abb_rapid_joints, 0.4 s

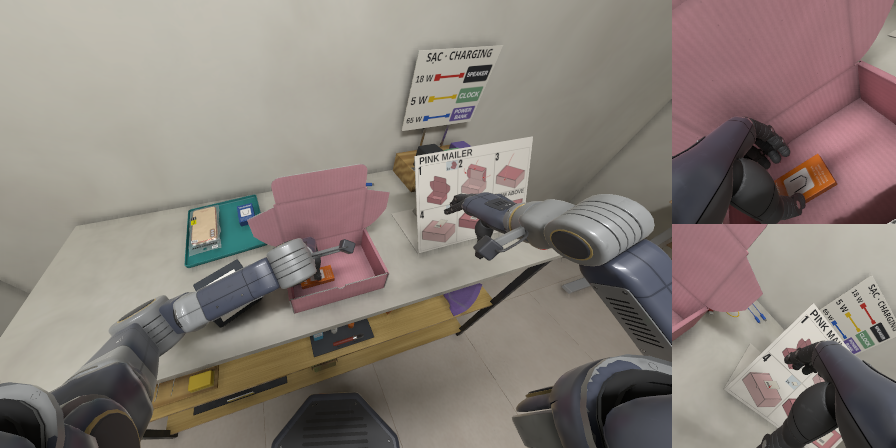R joints 86 70 -67 127 61 -76 14, 438 -306 211, 26 -14 -96, 94 26 22, 96, tips 15 -12 123, 21 106 124, 4 106 125, -13 107 122, -28 104 102. L joints 28 50 -82 113 17 -96 80, 450 37 66, 3 -16 -99, -98 -19 0, 46, tips 16 -15 124, 21 -77 125, 4 -76 125, -13 -75 122, -28 -91 108. Torso joints 588. Base. Camera 113 -4 590, 69 -3 -73, -4 -100 0
T_ROB_R: MoveAbsJ [86.0,69.7,-67.0,127.1,60.9,-75.7,14.3], vmax, fine, tool0;
T_ROB_R: g_MoveTo 96.0;
T_ROB_R: Set_thumb [15.0,-12.0,123.1];
T_ROB_R: Set_index [21.1,105.6,124.2];
T_ROB_R: Set_middle [4.0,106.3,125.3];
T_ROB_R: Set_ring [-12.5,106.7,121.6];
T_ROB_R: Set_little [-28.1,104.4,102.2];
T_ROB_L: MoveAbsJ [28.3,49.6,-82.0,113.0,16.8,-96.4,80.1], vmax, fine, tool0;
T_ROB_L: g_MoveTo 45.9;
T_ROB_L: Set_thumb [15.6,-15.4,124.5];
T_ROB_L: Set_index [21.1,-76.6,125.1];
T_ROB_L: Set_middle [4.0,-76.2,125.3];
T_ROB_L: Set_ring [-12.7,-75.3,121.7];
T_ROB_L: Set_little [-27.8,-91.4,108.5];
Set_torso [588.1];
Set_base [0.0,0.0,0.0];

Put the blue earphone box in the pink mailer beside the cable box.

T_ROB_R: MoveAbsJ [86.0,69.7,-67.0,127.3,60.8,-75.8,14.3], vmax, fine, tool0;
T_ROB_L: MoveAbsJ [34.8,52.8,-73.8,122.2,25.1,-104.7,76.1], vmax, fine, tool0;
T_ROB_L: g_MoveTo 96.0;
T_ROB_L: Set_thumb [15.6,12.0,123.6];
T_ROB_L: Set_index [21.1,-105.4,124.4];
T_ROB_L: Set_middle [4.0,-106.6,125.5];
T_ROB_L: Set_ring [-12.7,-107.2,121.9];
T_ROB_L: Set_little [-27.8,-101.4,104.5];
Set_base [-0.2,0.0,0.0];
